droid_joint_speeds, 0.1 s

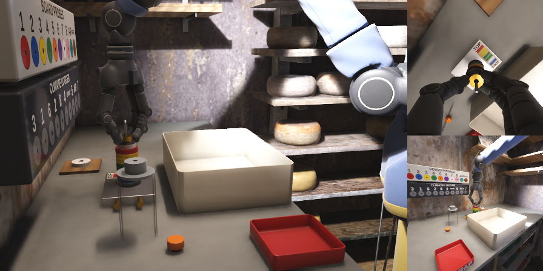R joints -5 147 -27 107 -38 44 -55, 529 -731 1011, 0 0 -100, -99 14 0, 20, tips 0 -22 177, 15 20 178, -15 21 178. Torso joints 497. Base. Camera 1162 -108 1222, -82 -52 -24, -53 85 -1

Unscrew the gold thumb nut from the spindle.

[0.01, 0.00, 0.00, 0.02, 0.00, -0.03, -1.79, 0.97, 0.000, 0.000, 0.000, 0.000, 0.000, 0.000, 0.000, 0.000, 0.000, 0.013, 0.000, 0.000, 0.00]
